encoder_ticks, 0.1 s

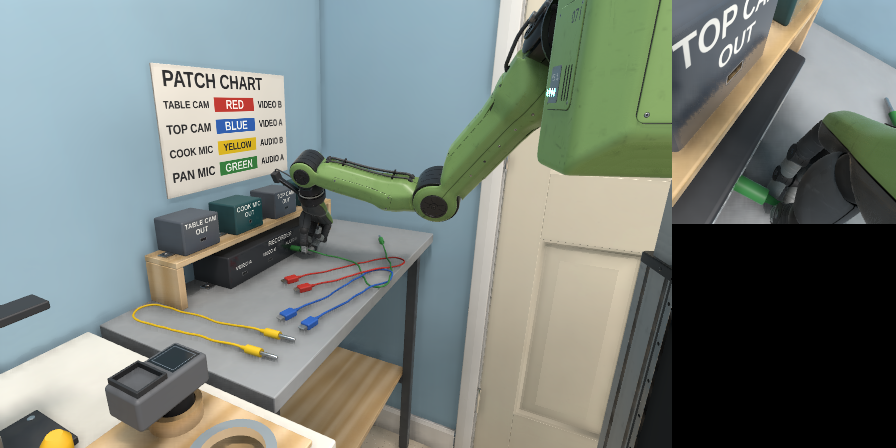R joints 26 24 77 -100 101, 537 -407 826, 22 22 -95, -29 -92 -28, 2, tips 13 38 124, 24 56 125, 6 55 124, -10 41 60. Torso joints 723. Base. Camera 288 498 1174, 18 -94 -29, -98 -19 -1
2341,2324,2919,906,3196,2,13,38,124,24,56,125,6,55,124,-10,41,60,723,0,0,2048

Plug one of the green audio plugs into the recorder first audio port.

2338,2328,2932,897,3196,29,16,23,125,25,70,125,6,70,125,-10,40,66,723,0,0,2048
